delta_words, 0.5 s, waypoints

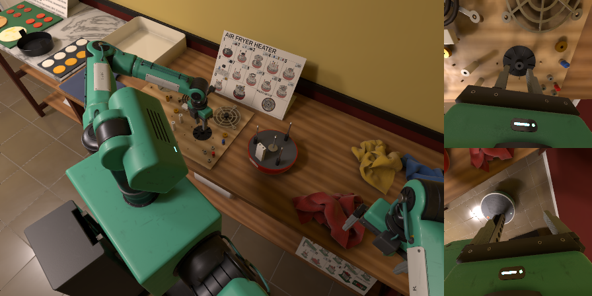R 324 601 179, 0 100 0, 67 0 -74, 110. L -83 967 824, 0 100 0, 71 0 -71, 38. Base. Camera 1887, 1 81 58, 100 -1 0

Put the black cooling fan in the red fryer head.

R right 0 tipaway 0 L right 2 down 34 near 2 B500500500
